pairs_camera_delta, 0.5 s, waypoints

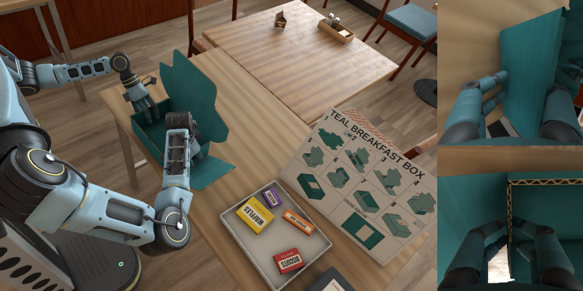R -96 44 1022, 5 47 88, -63 -67 39, 0, tips 18 -6 130, 19 7 130, -19 4 130, -19 -9 130. L -256 -105 1131, 37 82 44, 57 17 -80, 21, tips 18 27 130, 19 -10 129, -19 -13 129, -19 31 130. Base. Camera 899, 11 -59 -80

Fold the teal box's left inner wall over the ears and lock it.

R: position x=-1 y=+3 z=+4 rotation rx=-0.4 ry=-0.4 rz=+0.2 thumb thumb_x=+1 thumb_y=+12 thumb_z=-6 index index_x=+0 index_y=-18 index_z=-10 middle middle_x=+0 middle_y=-18 middle_z=-10 ring ring_x=+0 ring_y=+19 ring_z=-10 | L: position x=-3 y=+9 z=+10 rotation rx=-0.6 ry=+0.1 rz=+0.2 grip=+10 thumb thumb_x=+0 thumb_y=+0 thumb_z=+0 index index_x=+0 index_y=-10 index_z=-2 middle middle_x=+0 middle_y=-7 middle_z=-1 ring ring_x=+0 ring_y=+0 ring_z=+0 | base forward=+0 left=+0 turn_left=+0.0
